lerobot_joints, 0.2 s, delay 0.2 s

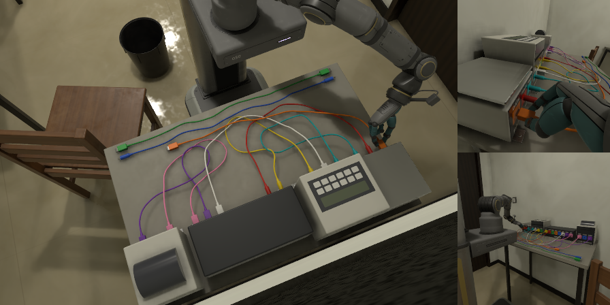R joints -28 74 27 56 102 -84 3, 566 232 55, 63 -7 -77, -11 -99 0, 2, tips 8 31 102, 13 53 105, 6 37 53. Torso joints 576. Base. Camera 765 -256 974, -34 9 -94, 37 93 -5
{"j1.pos": -28.4, "j2.pos": 73.8, "j3.pos": 26.6, "j4.pos": 56.0, "j5.pos": 101.5, "j6.pos": -83.8, "j7.pos": 2.7, "grip.pos": 2, "thumb_x.pos": 8.3, "thumb_y.pos": 30.7, "thumb_z.pos": 102.4, "index_x.pos": 12.8, "index_y.pos": 52.7, "index_z.pos": 105.3, "middle_x.pos": 5.8, "middle_y.pos": 37.5, "middle_z.pos": 52.9, "t1.pos": 575.6, "forward.pos": 0.0, "left.pos": 0.0, "turn_left.pos": 0.0}

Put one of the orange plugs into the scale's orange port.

{"j1.pos": -28.0, "j2.pos": 73.0, "j3.pos": 26.3, "j4.pos": 58.0, "j5.pos": 100.8, "j6.pos": -83.1, "j7.pos": 3.6, "grip.pos": 0, "thumb_x.pos": 11.3, "thumb_y.pos": 42.5, "thumb_z.pos": 97.8, "index_x.pos": 15.7, "index_y.pos": 39.4, "index_z.pos": 99.8, "middle_x.pos": 5.8, "middle_y.pos": 37.5, "middle_z.pos": 52.9, "t1.pos": 575.6, "forward.pos": 0.2, "left.pos": 0.1, "turn_left.pos": 0.0}
